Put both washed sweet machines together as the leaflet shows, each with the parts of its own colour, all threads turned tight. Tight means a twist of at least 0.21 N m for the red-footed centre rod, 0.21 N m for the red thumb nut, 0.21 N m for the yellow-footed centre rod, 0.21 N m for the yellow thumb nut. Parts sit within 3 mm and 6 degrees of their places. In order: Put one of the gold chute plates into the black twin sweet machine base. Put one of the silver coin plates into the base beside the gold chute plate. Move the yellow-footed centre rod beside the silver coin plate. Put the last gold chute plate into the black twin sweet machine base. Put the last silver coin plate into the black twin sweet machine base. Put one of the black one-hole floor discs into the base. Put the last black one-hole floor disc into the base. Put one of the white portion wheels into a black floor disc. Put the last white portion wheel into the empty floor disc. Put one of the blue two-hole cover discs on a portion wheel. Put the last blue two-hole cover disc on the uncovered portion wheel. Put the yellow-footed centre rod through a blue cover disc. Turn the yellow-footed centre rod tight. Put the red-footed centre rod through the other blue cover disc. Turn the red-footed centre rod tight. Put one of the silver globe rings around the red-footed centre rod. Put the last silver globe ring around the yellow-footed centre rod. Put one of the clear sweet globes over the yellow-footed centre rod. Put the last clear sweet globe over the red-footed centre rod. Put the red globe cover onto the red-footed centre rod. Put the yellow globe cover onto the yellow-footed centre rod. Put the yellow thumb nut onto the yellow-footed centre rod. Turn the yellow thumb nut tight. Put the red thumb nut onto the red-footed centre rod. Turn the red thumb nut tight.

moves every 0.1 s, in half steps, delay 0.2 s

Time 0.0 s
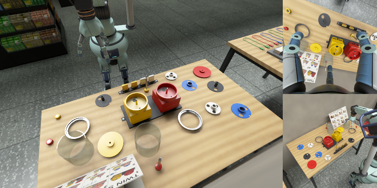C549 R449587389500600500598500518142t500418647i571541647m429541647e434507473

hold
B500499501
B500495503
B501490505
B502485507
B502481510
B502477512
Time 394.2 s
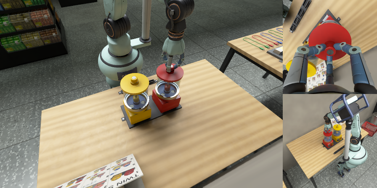C549 R533606382500600500562500421023t500480644i518510645m483509645e480496433

R501496498499616498500
R501496498500620500500
R501496498500620500500
R501496498500618500500
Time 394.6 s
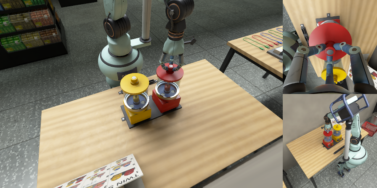C549 R533606382501600500468500405023t500480644i518509645m483509645e479496433

R501496498500618500500
R499496498500618500500
R499496498500616500500
R499496498500612500500t500518491i473486483m526488484
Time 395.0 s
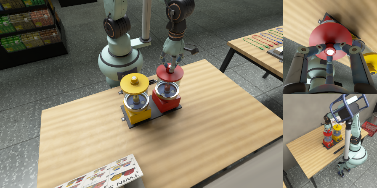C549 R533606382500600500406500467023t500480644i518510645m483509645e480496432

R499496498500596500500t500506498i490495496m510496496
R499496498500572500500t500499500i501500500m499500500
R499496498500540500500t500499500i501501500m499501500
Rm500500499
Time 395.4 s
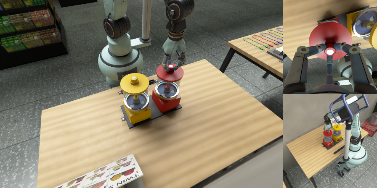C549 R533606382501600500409501541025t500480645i518510646m482510645e479496433

Rm501499499
Ri499499499
Rt500495499i505502499m496502499
R498500501500496500500t500490501i508505500m493504500
R500500500500490500500t500489501i508505501m491505500
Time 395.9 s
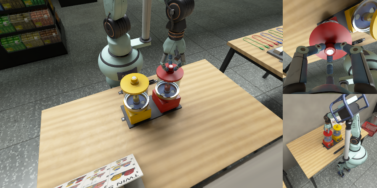C549 R533605382501600500414501551029t500478645i520511646m480511646e479496433

R500500500500470500500t500494501m495503501
R500500500500444500500t500498501i502501501
R500500500498416501500
R500500500498394501500
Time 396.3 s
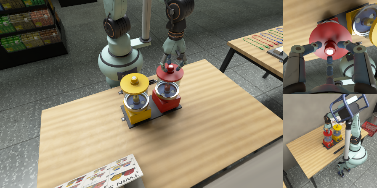C549 R533605382501600500409501541048t500468646i528516646m472516646e479496433

R500500500500384500500
R500500500500382500500
R500500500500384500500
R500500500500382500500
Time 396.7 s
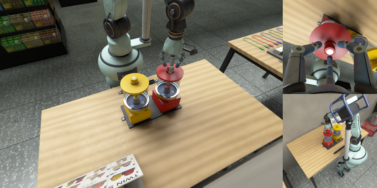C549 R533605382501600499405500469049t500467646i528516647m472516646e479496433

R500500500500382500500
R500500500500384500500
R500500500499382498500
R500500500499384498500
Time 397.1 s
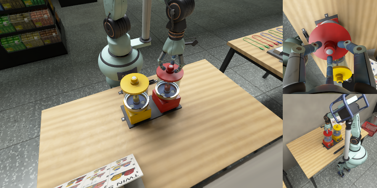C549 R533605382500600500463500407049t500467646i528516647m472516646e479496433

R500498500498382501500
R500500500498382501500
R500500500500382500500
R500500500500384500500
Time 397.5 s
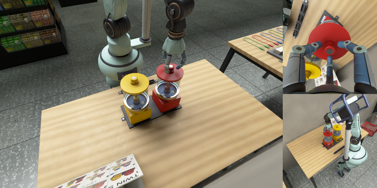C549 R533605382501600499559499419049t500467646i528516647m472516646e479496433

R500500500498384501500
R500500500498382501500t500505500i496498500m504498500
R500500500500382500500
R500500500500384500500i496498500
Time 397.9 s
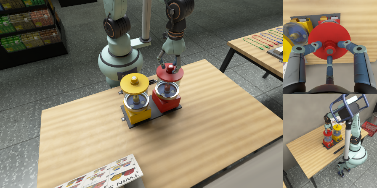C549 R533605382501600499600499494049t500468646i528516647m472516646e479496433

R500500500498384501500t500503499i496498499m503498499
R500500500498384501500t500509497i488493495m511494496
R500500500500382500500t500503499i497498499m503499499
R500500500500384500500t500506498i492496497m508496497
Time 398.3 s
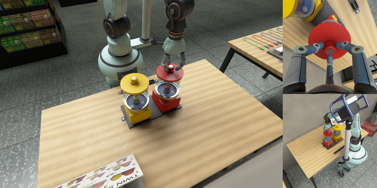C549 R533605382501600499568500573037t500473646i523513646m476513646e479496433

R499500498500384500500t500495502i505502502m496503503
R500500500498386501500t500498502i504502502m495503503
R500500500498404499500t500507498i490493496m510495497
R500500500499430498500t500521490i474484485m526485485
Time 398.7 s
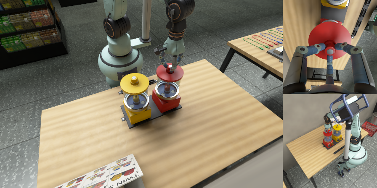C549 R533605382500600500486500599032t500476646i520513646m479512646e479496433

R500500500500460500500t500529484i465479474m535480474
Rt500526485i468481476m532482476
R500496500
Rt500524486
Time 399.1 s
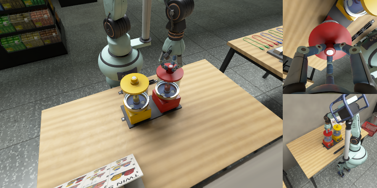C549 R533606382501600499445501584024t500480644i517510645m482510645e479496433

hold
hold
R501494502
R501490502
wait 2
R501492502500526500500
R501492502502556499500
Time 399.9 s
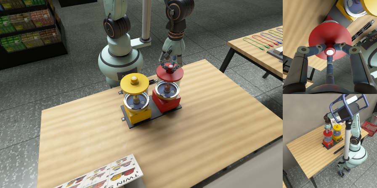C549 R533606382501600499445501584024t500481644i517510645m482510645e479496433

R501490502502584499500
R501492502500604500500
R501492502500610500500
R501492502502612499500i467484475
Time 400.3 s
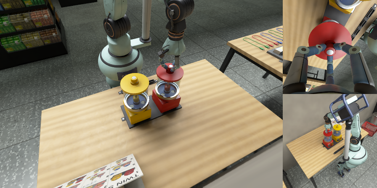C549 R533606382501600500481500598024t500480644i518509645m483511645e479496433

R502492499502616499500
R502490501502614499500
R502490501500616500500
R502492499500616500500
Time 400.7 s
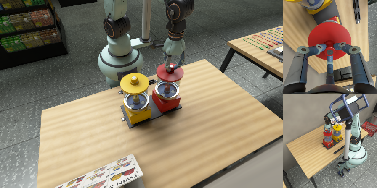C549 R533606382500600499552500586024t500480644i518509645m483511645e479496433

R502492499499616498500
R502492499501614498500
R502490499501614498500
R502490499500616500500m530481476
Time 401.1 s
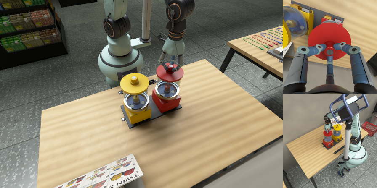C549 R533606382500600499600500505024t500480644i517509645m483510645e479496433

R502492499500616500500
R502492499499614498500
R499490498499614498500i467484476
R499490498500610500500
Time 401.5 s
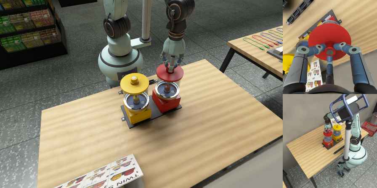C549 R533606382500600500569500427023t500480644i517510645m482510645e480496433

R500492500500592500500
R500492500500574500500
R500490500500568500500
R500492500500566500500
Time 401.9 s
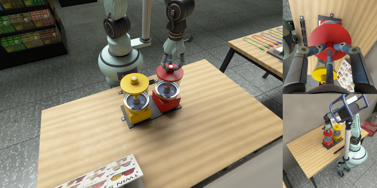C549 R533606382500600500497500400023t500480644i517510645m482510645e480496433

R500492500500560500500
R498490501500554500500
R498490501500548500500
R500492500498542501500
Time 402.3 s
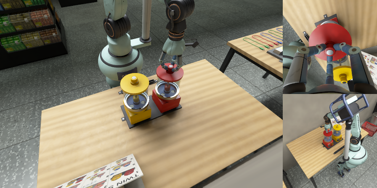C549 R533606382501600500450500413023t500481644i517510645m482510645e480496432

R500492500498538501500
R500490500500538500500
R500490500500536500500
R500492500500532500500
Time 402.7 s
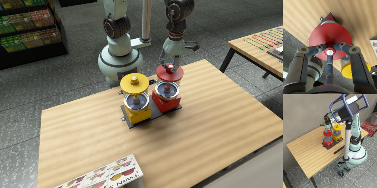C549 R533606382501600499424500435023t500481644i517509645m482510645e479496433

R498492501500530500500
R500490500500530500500
R500492500500528500500t500524487i466485475m530480476
R500492500500526500500
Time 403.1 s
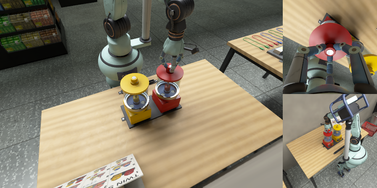C549 R533606382501600499411501455023t500480644i517509645m483510645e479496433

R500490500500526500500
R500492500500526500500
R500492500500524500500
R500492500500522500500
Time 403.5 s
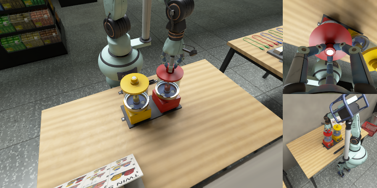C549 R533606382501600499403501474023t500481645i517509645m483511645e479496433

R500492500500522500500
R500490500500520500500
R500490500500520500500i465486474m529478476
R500492500500520500500
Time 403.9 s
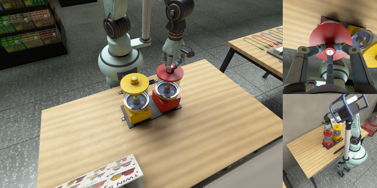C549 R533606382501600499400501491023t500481645i517509645m483511645e479496433

R500492500502520499500
R500492500502518499500
R500492500501518502500
R501492502501516502500
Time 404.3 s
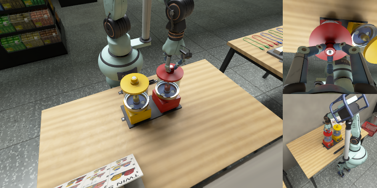C549 R533606382501600499400501503023t500481645i517509645m483511645e479496433

R501492502500510500500i465487475
hold
hold
R500492500500508500500
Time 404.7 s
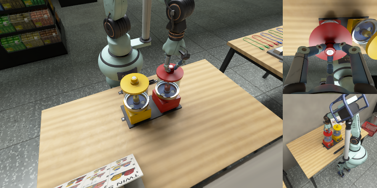C549 R533606382500600500401501514023t500481645i518509645m483511645e480496433

R500492500500514500500t500523487i464488474m529477476
R500492500500516500500
R500492500500516500500
R501492502502516499500
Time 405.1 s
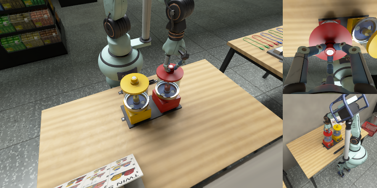C549 R533606382501600499402501519023t500481645i518509645m483511645e479496433

R501492502502516499500
R500492500500516500500
R501492502500516500500
R501492502500516500500
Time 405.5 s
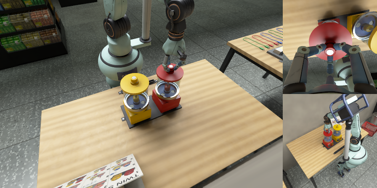C549 R533606382501600500404501530023t500481645i517509645m483511645e479496433

R500492500500516500500
R501492502500516500500i463489474m528476476
R501492502500516500500
hold
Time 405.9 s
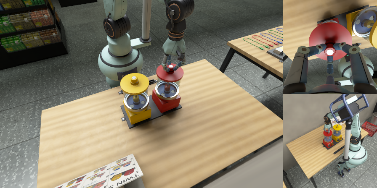C549 R533606382501600499408501539023t500481645i518509645m483511645e479496433

hold
R501490502502504499500t500518491i472488482m522480483
Rt500506498i489497496m508493496
R501492502500502500500t500499500i501500500m499501500
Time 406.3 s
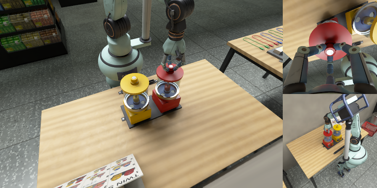C549 R533606382501600499411501545023t500481645i517509645m483511645e479496433

Rt500497500i502502500m498502500
Rt500496499i503502499m496502499
Rt500491500i506505499m492503500
Rt500492501i507505500
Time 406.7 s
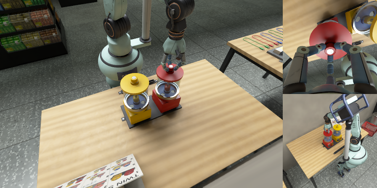C549 R533605382501600499411501546029t500478645i521511646m481513646e479496433

Ri505504501m495502501
Rt500498501
Rt500499501
hold
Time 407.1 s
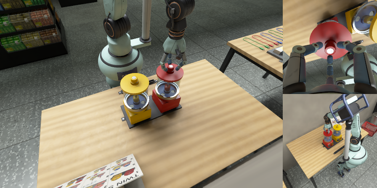C549 R533605382501600499411501546045t500470646i527515646m474516646e479496433

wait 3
R499502498
R499504498
R500502500
hold
hold
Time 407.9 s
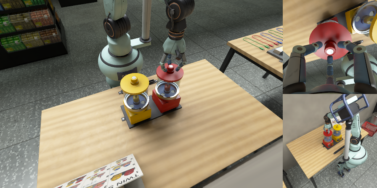C549 R533605382501600499411501546047t500469647i528516646m473516646e479496433

R500500500500492500500
R500500500500482500500
R500500500500472500500
R500500500500466500500
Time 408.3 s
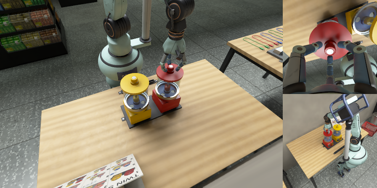C549 R533605382501600499409501542047t500469647i528516646m473516646e479496433

R500498500500466500500
R500498500500466500500
R498500501500464500500
R498500501500466500500
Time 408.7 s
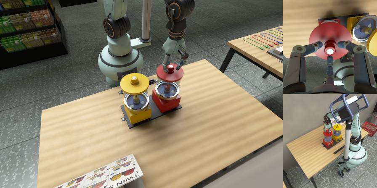C549 R533605382501600500402501522047t500469647i528516646m473516646e479496433

R500500500500472500500
R500500500498478501500
R500500500498488501500
R500500500500496500500
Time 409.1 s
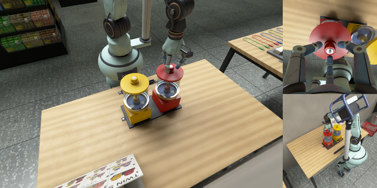C549 R533605382500600500400500495047t500469647i528516646m473516646e479496433

hold
hold
Rt500506500i495497500m504497500
Rt500512500i490494500m509494500
Rt500512500i490494500m510494500
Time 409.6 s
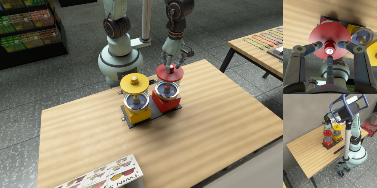C549 R533605382500600499400500491047t500469647i528516646m473516646e479496433

Rt500506500i490494500m510494500
Rt500500499i496498500m504498500
Rt500512494i487492493m513492493
Rt500524487i474485482m525485482
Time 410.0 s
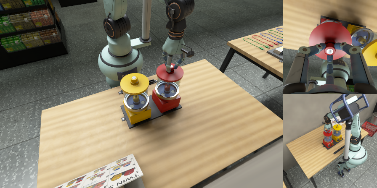C549 R533605382500600499400500491028t500478647i520511647m481511647e479496433

Rt500532481i465480472m534480472
hold
Ri467480474
R500496500500502500500m532480474
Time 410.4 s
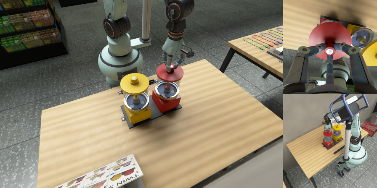C549 R533606382500600499400500491023t500480646i517510646m483510646e479496433

R500496500500504500500
R500496500500506500500
R500496500500510500500
R500496500499512498500
R500496500499512498500
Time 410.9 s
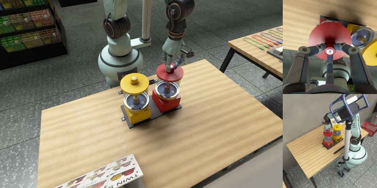C549 R533606382500600499400500493023t500480646i517510646m484510646e479496433

R500496500502514499500
R502496499502514499500
R499496498500514500500t500529483m530477475
R499496498500514500500
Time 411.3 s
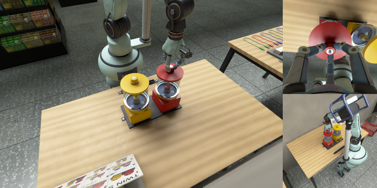C549 R533606382500600499400500503023t500480646i518509646m485511645e479496433

R500496500499516498500i465484473m529476474
R499496498499516498500
R501496498500514500500i463485473m527475475
R501496498500512500500
